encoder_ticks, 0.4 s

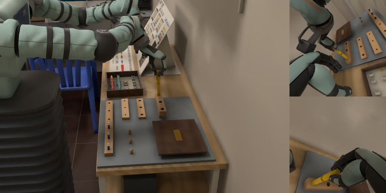R joints 86 11 -75 71 83 -121 149, 548 44 136, 7 -2 -100, 84 -53 7, 5, tips 12 31 104, 19 49 105, 5 48 105. L joints 45 51 -27 105 103 -91 12, 493 176 166, 0 1 -100, -50 87 0, 44, tips 13 -11 105, 20 -67 106, 5 -67 105. Torso joints 285. Base. Camera 392 -1082 661, 8 87 -48, 100 -9 0
3026,2177,1195,2860,2988,676,3744,5,12,31,104,19,49,105,5,48,105,2564,2623,1745,3237,3216,1018,2181,44,13,-11,105,20,-67,106,5,-67,105,285,0,0,2048

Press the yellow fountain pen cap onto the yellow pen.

3018,2165,1186,2837,2969,693,3731,0,14,44,99,18,42,103,4,41,102,2568,2621,1745,3232,3219,1017,2179,44,13,-11,105,20,-68,106,5,-67,105,285,0,0,2048
